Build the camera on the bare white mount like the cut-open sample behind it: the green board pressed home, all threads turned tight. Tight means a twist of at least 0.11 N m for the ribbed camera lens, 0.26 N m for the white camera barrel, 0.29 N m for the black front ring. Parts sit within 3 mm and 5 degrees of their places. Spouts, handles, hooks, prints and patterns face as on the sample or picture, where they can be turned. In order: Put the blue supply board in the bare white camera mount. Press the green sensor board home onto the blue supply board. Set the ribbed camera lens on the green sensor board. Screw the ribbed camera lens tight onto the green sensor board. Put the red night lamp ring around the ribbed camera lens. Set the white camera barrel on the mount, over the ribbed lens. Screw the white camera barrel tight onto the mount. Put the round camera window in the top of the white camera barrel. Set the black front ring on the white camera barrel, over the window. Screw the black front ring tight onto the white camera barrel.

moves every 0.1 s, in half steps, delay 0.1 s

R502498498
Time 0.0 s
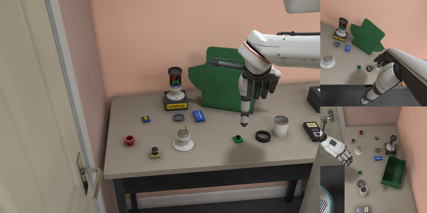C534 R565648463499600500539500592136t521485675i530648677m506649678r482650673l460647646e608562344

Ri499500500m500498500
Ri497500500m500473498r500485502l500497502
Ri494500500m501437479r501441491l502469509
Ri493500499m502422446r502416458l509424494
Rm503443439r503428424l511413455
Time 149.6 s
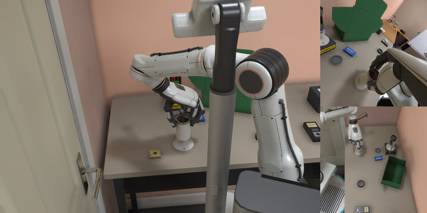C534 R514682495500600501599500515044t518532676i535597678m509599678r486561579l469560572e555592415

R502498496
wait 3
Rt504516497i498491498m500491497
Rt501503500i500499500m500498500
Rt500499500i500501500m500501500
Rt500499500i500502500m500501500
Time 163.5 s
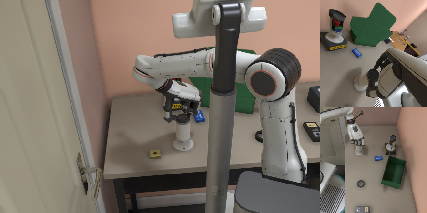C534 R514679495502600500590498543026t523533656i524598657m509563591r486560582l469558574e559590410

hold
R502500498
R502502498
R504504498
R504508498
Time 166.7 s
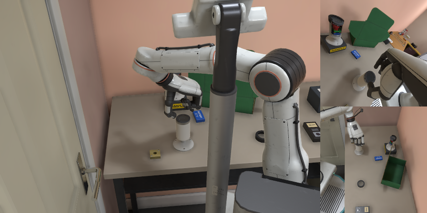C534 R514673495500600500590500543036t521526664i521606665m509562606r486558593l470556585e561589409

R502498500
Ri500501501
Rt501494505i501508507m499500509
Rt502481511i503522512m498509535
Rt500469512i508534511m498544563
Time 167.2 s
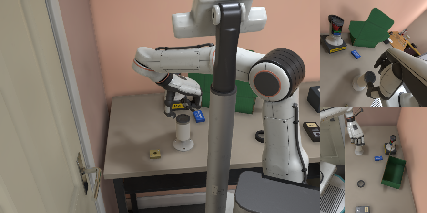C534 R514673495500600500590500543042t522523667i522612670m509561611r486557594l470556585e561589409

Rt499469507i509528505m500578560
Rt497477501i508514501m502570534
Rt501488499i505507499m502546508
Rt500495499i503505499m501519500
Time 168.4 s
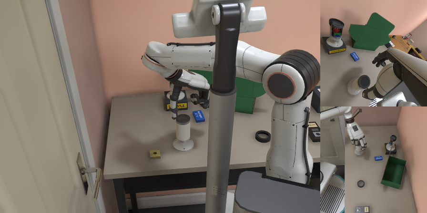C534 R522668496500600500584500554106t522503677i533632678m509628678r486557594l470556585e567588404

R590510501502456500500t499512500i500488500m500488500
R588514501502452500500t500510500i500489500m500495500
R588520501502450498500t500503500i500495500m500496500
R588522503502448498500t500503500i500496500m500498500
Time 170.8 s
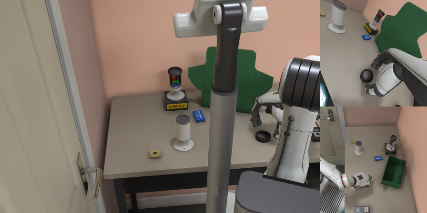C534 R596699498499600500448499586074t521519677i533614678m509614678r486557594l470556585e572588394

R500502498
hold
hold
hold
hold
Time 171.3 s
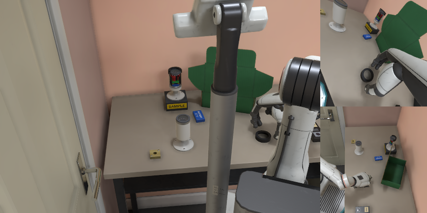C534 R596700498500600500448500585074t521519677i533614678m509614678r486557594l470556585e572588395

R496502498
R492506498
R492506500
R494506500
R494508498
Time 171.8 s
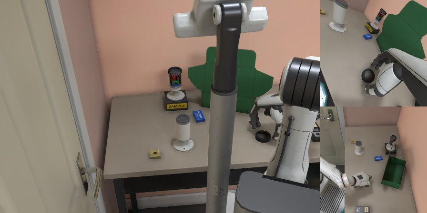C534 R594701498500600500448500585074t521519677i533614678m509614678r486557594l470556585e572588395

R496510498
R496510500
R496510498
R496510498
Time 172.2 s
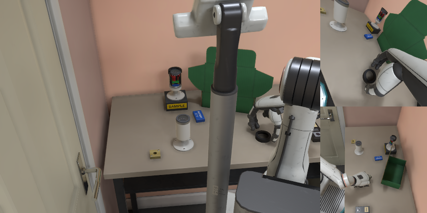C534 R593703498500600500448500585074t521519677i533614678m509614678r486557594l470556585e572588395

R496510498
R498510500
R500510500
R500508498
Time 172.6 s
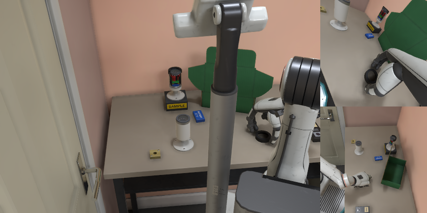C534 R593706498500600500448500585074t521519677i533614678m509614678r486557594l470556585e573588396

R500498498
hold
hold
hold
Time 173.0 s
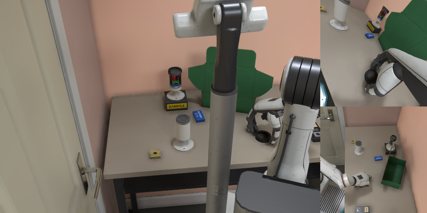C534 R592706498500600500448500585074t521519677i533614678m509614678r486557594l470556585e573588396

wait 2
Rt500503500i500497500m500497500
Rt500505500i500495500m500495500
Rm500495500
Rt500504500i500495500m500495500
Rt500504500i500495500m500495500
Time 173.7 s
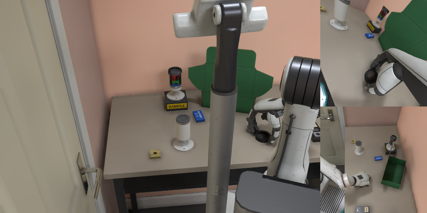C534 R592706498500600500448500585065t521523677i533610678m509609678r486557594l470556585e573588396

Rt500504500i500495500m500495500
Rt500504500i500495500m500495500
Rt500504500i500495500m500495500
Rt500499500i500495500m501500500
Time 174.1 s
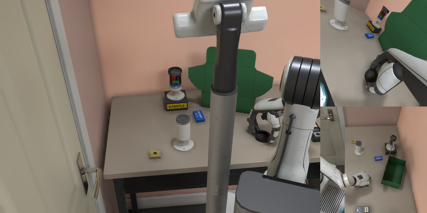C534 R592706498500600500448500585056t521527677i533604678m509604678r486557594l470556585e573588396

Ri500495500m500501500
Rt500504499i500499499m500498499
Rt501510499i500499499m500495499r500500497l500500497
Rt501511499m500495499r500500496l501500496
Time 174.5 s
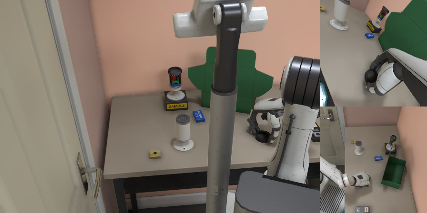C534 R592706498500600500448500585055t521526677i534601678m509603678r486557594l470556585e573588396

Rt501509499i500497500r500500496
Rt500507499r500500496l501501496
Rr500500496
Ri499496499r500501496l501501497
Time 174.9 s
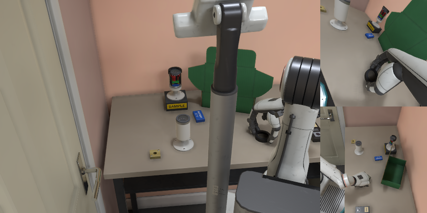C534 R592706498500600500448500585053t522528677i534602678m509603678r486557588l470556579e573588396

Rr500501496l500501497
hold
R500498498t501510499m500495499r500501496l500501497
R500490498500498500500t501516497i499493499m500492498
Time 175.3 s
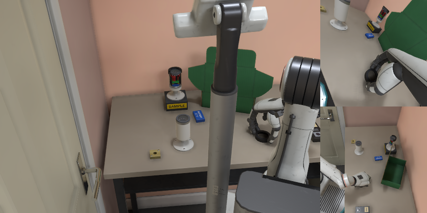C534 R592706498500600500448500585053t521528677i533602678m509603678r486558584l470557576e573588396

R498480500500496500500t501519496i499491498m500490497r499501497l500501498
R486466499500490500500t501520496i499490498r499502498l500501498
R470458498500482500500m499489497
R448450495500470500500r500502498l500501499
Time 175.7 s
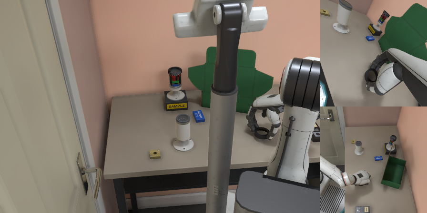C534 R590701498500600500443500582052t521529676i534601678m509603678r486559581l469559573e572588394

R430442494498458502500
R420442493498448502500
R414444495498440502500
R414448495498434502500
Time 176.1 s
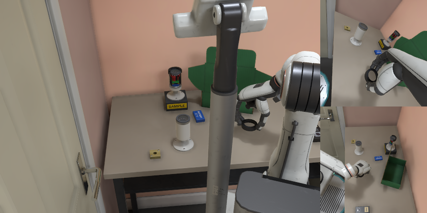C534 R575689497501600501419501559052t521529676i534601678m508602678r486561579l469560572e571588391

R414450495498432504500
R414454495498432504500
R414458493498432504500
R414460493498430504500
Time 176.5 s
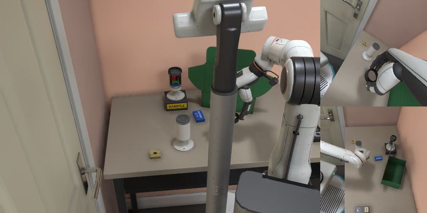C534 R556678496501600501401501512052t521529676i533601678m508602678r486561579l469560572e574588398

R412462495496432504500
R406464494496432502500
R404468492498434502500
R400472492498438502500
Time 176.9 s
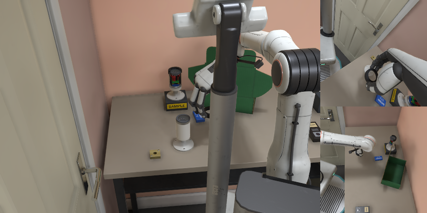C534 R537670495501600501408501461052t521529676i533601678m508602678r486561579l469560572e573589410

R400478492498446502500
R410494493498456502500
R430512492498468502500
R460522494498482504500
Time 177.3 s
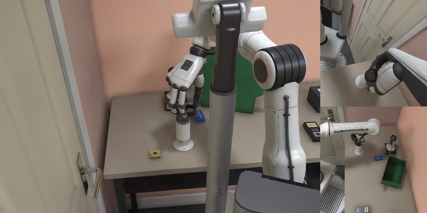C534 R517667493501600501429501430052t521529676i533601678m508602678r486561579l469560572e567591422

R482524497498490504500
R498516498
hold
hold
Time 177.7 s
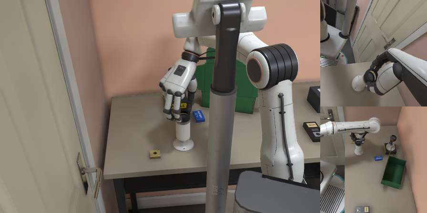C534 R513671493500600500434500425052t521529676i533601678m508602678r486561579l469560572e564593426

hold
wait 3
R502500500
R504502502
R504506502
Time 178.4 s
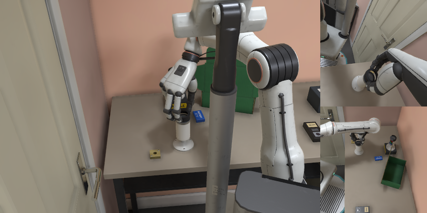C534 R513671493500600500434499425052t521529676i533601678m508602678r486561579l469560572e564593426

R502508500
R502510500
R502510498
R502498498
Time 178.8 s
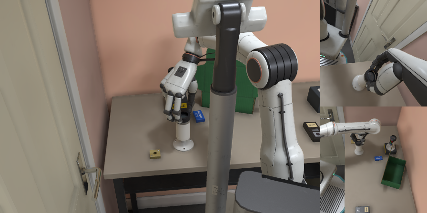C534 R513673494500600499434499425052t521529676i534601678m508602678r486561579l469560572e564593427

hold
hold
hold
hold
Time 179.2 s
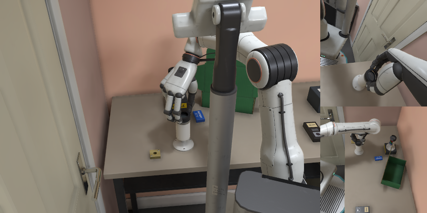C534 R513673494500600500434500425052t521529676i534601678m508602678r486561579l469560572e564593427

hold
hold
R502500500
R502502500
R502506500
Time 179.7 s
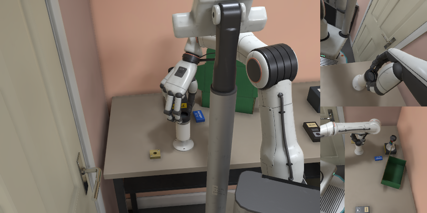C534 R513673494500600500434500425052t521529676i534601678m508602678r486561579l469560572e564593427

R502510498
R502512498
R502496498
hold
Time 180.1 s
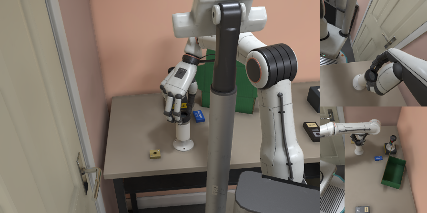C534 R513674494500600500434500425051t521530676i533601678m508603678r486561579l469560572e564593427

hold
hold
hold
hold
hold
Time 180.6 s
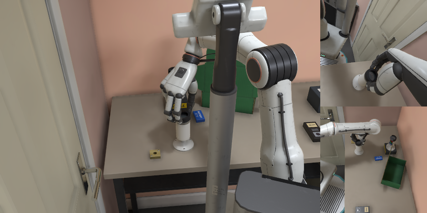C534 R513674494500600500434499425051t521529676i534601678m508602678r486561579l469560572e564593427

R502502498
R502504498
R502506498
R502508500
R502510500
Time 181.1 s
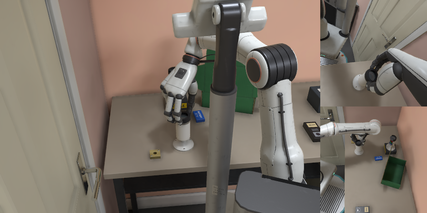C534 R513675494500600499434499425051t521529676i534601678m508603678r486561579l469560572e564593427

R502512500502500500500
R502496500
R502494500
hold
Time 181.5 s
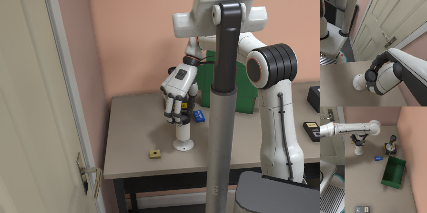C534 R513675494499600500434499425051t522529676i534601678m508602677r486561579l469560572e564593427

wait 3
R502500500
R502504500
R502508500
R502512500
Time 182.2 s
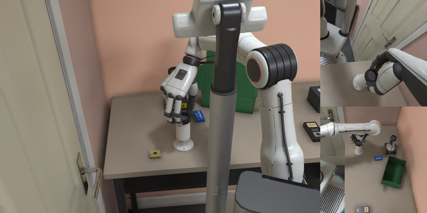C534 R513676494499600500434499425051t522529676i534601678m508602677r486561579l469560572e564593427

R502498500t499519497m501490498
hold
hold
hold
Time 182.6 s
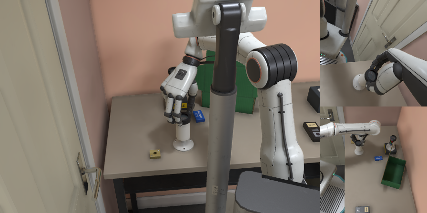C534 R513676494499600500434499425051t522529677i534601678m509602677r486561579l469560572e564593427

hold
hold
R502500500500508498500
R502500500502524498500
R502500500502542498500
